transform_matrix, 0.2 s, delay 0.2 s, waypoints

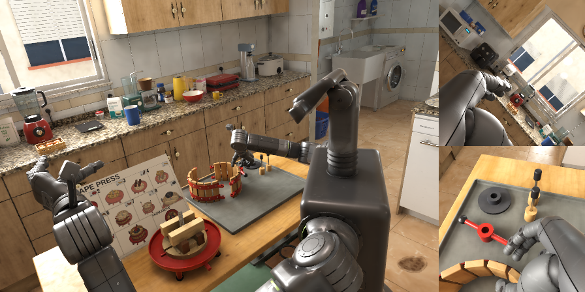R 465 -536 940, 55 -11 -83, -54 -80 -25, 33, tips 15 23 124, 23 71 125, 6 71 125, -10 40 66, -21 39 60. L 543 261 1353, 36 -93 2, -92 -36 -16, 96, tips 15 12 123, 21 -106 124, 4 -106 125, -13 -107 122, -28 -104 102. Base. Camera 13 671 1622, 37 -83 -41, -93 -36 -10
right matrix: 0.638 -0.539 0.550 0.465 -0.587 -0.803 -0.107 -0.536 0.499 -0.255 -0.828 0.940; gripper: 0.033; thumb: 0.015 0.023 0.124; index: 0.023 0.071 0.125; middle: 0.006 0.071 0.125; ring: -0.010 0.040 0.066; little: -0.021 0.039 0.060
left matrix: -0.152 -0.921 0.358 0.543 -0.042 -0.356 -0.933 0.261 0.988 -0.157 0.015 1.353; gripper: 0.096; thumb: 0.015 0.012 0.123; index: 0.021 -0.106 0.124; middle: 0.004 -0.106 0.125; ring: -0.013 -0.107 0.122; little: -0.028 -0.104 0.102
base: 0.000 0.000 0.000

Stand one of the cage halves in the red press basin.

right matrix: 0.639 -0.538 0.550 0.465 -0.585 -0.804 -0.106 -0.536 0.499 -0.254 -0.828 0.939; gripper: 0.034; middle: 0.006 0.070 0.125
left matrix: -0.152 -0.921 0.359 0.543 -0.041 -0.357 -0.933 0.261 0.988 -0.156 0.016 1.353
